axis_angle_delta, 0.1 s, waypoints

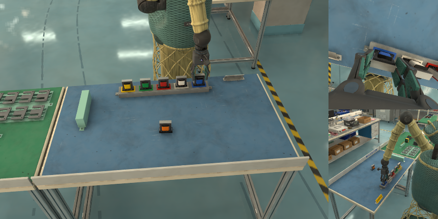R 512 -6 98, 1 0 -100, -9 -100 0, 59. Base. Camera 1687 -350 1027, -71 8 -70, 15 99 -4

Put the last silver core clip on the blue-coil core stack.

position: 0.0 0.0 -0.5; rotation: -0.52 0.21 -0.83 0.5; gripper: 5.0
base: 0.0 0.0 0.0
